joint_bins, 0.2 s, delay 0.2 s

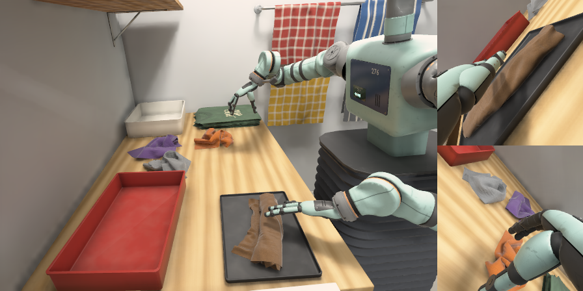R joints 44 63 -24 137 89 -119 103, 443 -223 954, 0 0 -100, 100 -1 0, 78, tips 13 -6 105, 18 85 106, 3 84 105. L joints -14 33 -4 136 39 -57 23, 378 250 793, 31 -10 -95, -91 27 -32, 26, tips 47 -87 63, 23 -122 80, 4 -129 86. Torso joints 211. Base. Camera 585 715 1258, -4 -90 -43, -100 6 -5

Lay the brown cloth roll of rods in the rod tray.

128 128 128 128 128 128 128 247 128 128 128 128 128 128 128 128 128 128 127 127 125 126 131 126 81 128 128 128 128 128 128 128 128 128 128 128 128 128
